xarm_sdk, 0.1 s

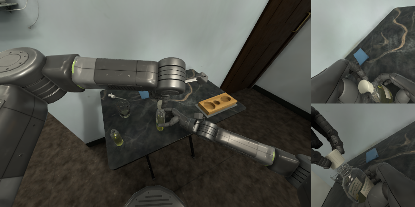R 478 -45 68, 0 95 -32, 100 1 2, 61, tips 16 9 124, 21 84 125, 4 86 126, -13 87 122, -28 81 109. L 479 -49 183, 1 0 -100, -99 -17 -1, 25, tips 15 -25 124, 24 -64 126, 6 -65 125, -10 -42 56, -22 -41 51. Base. Head -3 37. Camera 164 -6 511, 69 -4 -72, -5 -100 1
right.set_servo_cartesian([477.8, -45.0, 68.0, 175.8, -71.5, 94.6])
right.set_gripper_position(544)
right.move_thumb(16.2, 9.0, 124.2)
right.move_index(21.1, 84.5, 125.3)
right.move_middle(4.2, 86.3, 125.6)
right.move_ring(-12.5, 86.8, 122.0)
right.move_little(-27.7, 81.3, 109.1)
left.set_servo_cartesian([479.5, -49.1, 183.2, -179.6, -0.3, -80.4])
left.set_gripper_position(219)
left.move_thumb(15.2, -24.9, 124.5)
left.move_index(23.6, -64.0, 125.9)
left.move_middle(5.6, -65.3, 125.3)
left.move_ring(-10.5, -42.0, 56.4)
left.move_little(-21.9, -41.2, 51.2)
base.move(0.0, 0.0, 0.0)
head.move(-2.7, 36.5)

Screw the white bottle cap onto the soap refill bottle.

right.set_servo_cartesian([478.0, -44.8, 66.9, 176.6, -71.4, 93.8])
right.set_gripper_position(413)
right.move_thumb(16.4, 36.0, 120.4)
right.move_index(21.0, 69.3, 124.3)
right.move_middle(4.1, 77.2, 124.5)
right.move_ring(-12.5, 83.2, 121.9)
right.move_little(-27.6, 81.2, 109.1)
left.set_servo_cartesian([479.0, -50.1, 177.0, -179.5, -0.4, -80.4])
left.set_gripper_position(91)
left.move_thumb(17.4, -46.7, 118.4)
left.move_index(22.0, -53.1, 122.5)
left.move_middle(5.4, -54.7, 121.3)
left.move_ring(-10.2, -41.8, 56.6)
left.move_little(-21.2, -40.4, 51.6)
base.move(-0.1, 0.2, 0.0)
